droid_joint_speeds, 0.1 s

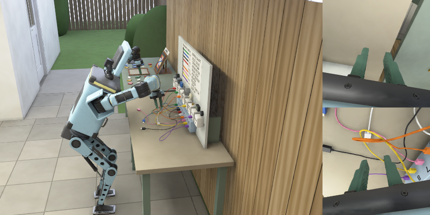R joints 146 23 -106 102 -80 94 -40, 502 -127 148, 15 -27 -95, 91 41 3, 30. L joints 150 81 -84 112 -78 111 -147, 404 445 253, 20 0 -98, 0 100 0, 30. Torso joints 377. Base. Camera 185 -2397 1160, 13 90 -41, 99 -14 0

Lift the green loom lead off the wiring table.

[-0.22, -0.58, 0.02, -0.42, 0.26, -0.03, 1.10, 0.73, 0.00, 0.00, 0.00, -0.01, 0.00, 0.00, -0.01, 0.73, 0.000, 0.000, 0.000, 0.00]
